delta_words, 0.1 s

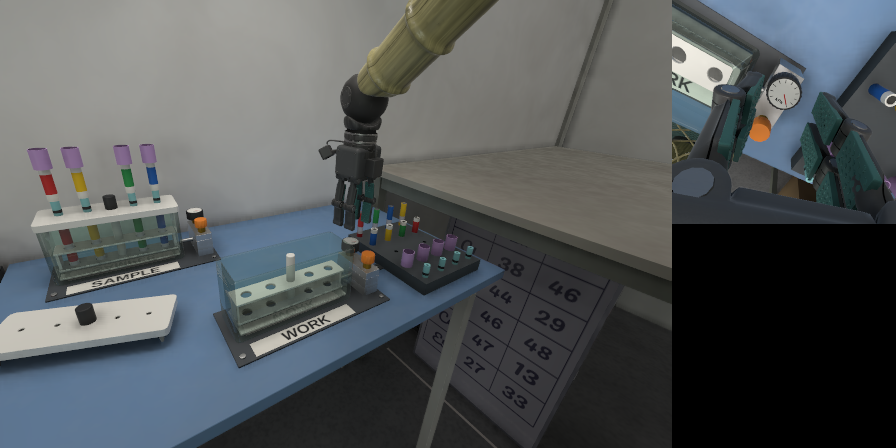R 50 240 595, -1 100 0, 65 0 76, 45. Camera 1244, 2 40 92, 100 -6 0

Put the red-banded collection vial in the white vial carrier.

R right 2 up 16 away 11 ccw 3
